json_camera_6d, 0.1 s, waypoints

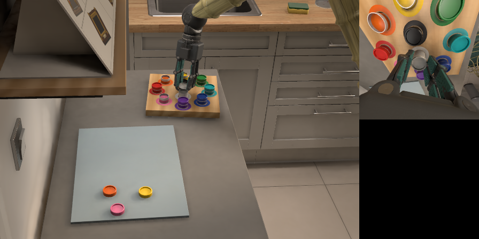R 19 -133 1778, -14 92 37, 89 27 -35, 35. Camera 1833, 3 -83 -56
{"arm": {"position": [0.019, -0.133, 1.778], "rotation": [0.426, -0.282, 0.860, 0.895, 0.274, -0.353], "gripper": 0.035}}

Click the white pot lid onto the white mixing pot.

{"arm": {"position": [0.017, -0.126, 1.783], "rotation": [0.426, -0.282, 0.860, 0.895, 0.274, -0.353], "gripper": 0.000}}
